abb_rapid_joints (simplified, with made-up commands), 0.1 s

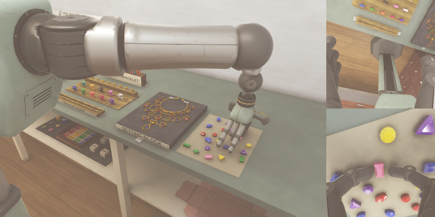R joints 89 70 -113 74 -69 7 -60, 462 -575 5, -6 2 -100, -90 42 6, 21, tips 0 -20 129, 23 101 131, 0 18 130, -23 101 131. L joints 152 5 -140 72 -84 69 -139, 541 142 495, 0 0 -100, 0 -100 0, 126, tips 0 76 145, 23 -74 147, 0 -74 147, -23 -74 147. Torso joints 728. Base. Camera -313 -558 589, 80 29 -53, 33 -94 -1
T_ROB_R: MoveAbsJ [88.9,70.0,-113.3,74.4,-69.4,7.3,-59.5], v10, fine, tool0;
T_ROB_R: g_MoveTo 20.7;
T_ROB_R: Set_thumb [0.0,-20.4,129.3];
T_ROB_R: Set_index [23.0,100.8,130.8];
T_ROB_R: Set_middle [0.0,18.0,130.5];
T_ROB_R: Set_ring [-23.0,100.8,130.8];
T_ROB_L: MoveAbsJ [152.0,4.7,-140.1,72.5,-84.4,69.0,-138.9], v10, fine, tool0;
T_ROB_L: g_MoveTo 126.1;
T_ROB_L: Set_thumb [0.0,75.7,144.9];
T_ROB_L: Set_index [23.0,-74.1,146.5];
T_ROB_L: Set_middle [0.0,-74.1,146.5];
T_ROB_L: Set_ring [-23.0,-74.1,146.5];
Set_torso [728.4];
Set_base [0.0,0.0,0.0];

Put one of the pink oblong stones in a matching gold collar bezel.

T_ROB_R: MoveAbsJ [89.1,70.0,-113.1,74.7,-69.7,7.2,-59.2], v20, fine, tool0;
T_ROB_R: g_MoveTo 20.5;
T_ROB_R: Set_thumb [0.0,-20.3,128.8];
T_ROB_R: Set_index [23.0,103.7,128.8];
T_ROB_R: Set_middle [0.0,17.8,130.4];
T_ROB_R: Set_ring [-23.0,103.7,128.8];
